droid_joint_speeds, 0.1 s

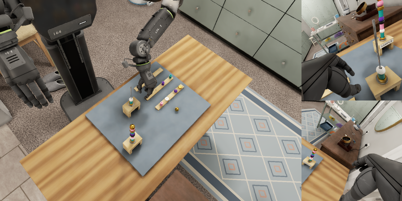R joints -23 134 50 104 107 -69 47, 498 -218 448, 0 0 -100, 100 0 0, 81, tips 13 -10 103, 18 89 104, 3 90 105, -11 90 102, -24 88 86. L joints 92 49 -111 121 39 -57 107, 506 115 114, 5 -31 -95, -99 -15 0, 13, tips 13 -21 104, 13 -57 106, 5 -36 62, -8 -34 55, -18 -33 50. Torso joints 752. Base. Camera 873 -192 892, -36 35 -87, 61 79 7

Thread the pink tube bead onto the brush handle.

[0.00, 0.00, 0.00, 0.01, 0.00, 0.00, 0.01, 0.00, 0.000, 0.000, 0.000, 0.000, 0.000, 0.000, 0.000, 0.000, 0.000, 0.000, 0.000, 0.000, 0.000, 0.000, 0.000, -0.18, 0.19, -0.07, -0.46, -0.02, 0.54, -0.35, 0.84, 0.000, 0.000, 0.000, 0.000, 0.000, 0.000, 0.000, 0.000, 0.000, 0.000, 0.000, 0.000, 0.000, 0.000, 0.000, 0.001, 0.000, 0.000, 0.00]
